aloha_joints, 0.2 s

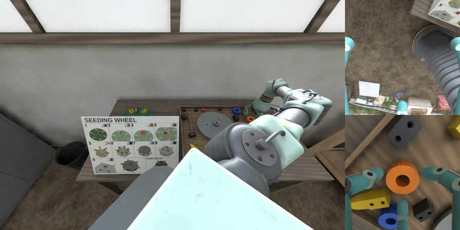R joints 105 115 -119 48 -111 89 29, -1 -817 874, 0 0 -100, 51 86 0, 65, tips 0 -40 147, 35 20 146, -35 20 147. L joints 118 35 -94 90 -112 127 -79, 496 189 1209, 0 0 -100, 0 -100 0, 142, tips 0 82 147, 71 -41 147, -71 -41 147. Torso joints 409. Base. Head -50 46. Camera 75 -64 1445, 45 -53 -72, -77 -64 0
[2.053, 0.610, -1.643, 1.569, -1.958, 2.215, -1.371, 1.00, 0.000, 0.082, 0.147, 0.071, -0.041, 0.147, -0.071, -0.041, 0.147, 1.839, 2.012, -2.078, 0.844, -1.936, 1.546, 0.506, 0.45, 0.000, -0.040, 0.147, 0.035, 0.020, 0.146, -0.035, 0.020, 0.147, 0.409, 0.000, 0.000, 0.000, -0.873, 0.802]

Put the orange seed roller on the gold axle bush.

[2.054, 0.610, -1.643, 1.570, -1.958, 2.215, -1.371, 1.00, 0.000, 0.082, 0.147, 0.071, -0.041, 0.147, -0.071, -0.041, 0.147, 1.896, 2.008, -2.147, 0.821, -1.925, 1.513, 0.511, 0.46, 0.000, -0.040, 0.147, 0.035, 0.020, 0.146, -0.035, 0.021, 0.147, 0.409, 0.000, 0.000, 0.000, -0.873, 0.802]
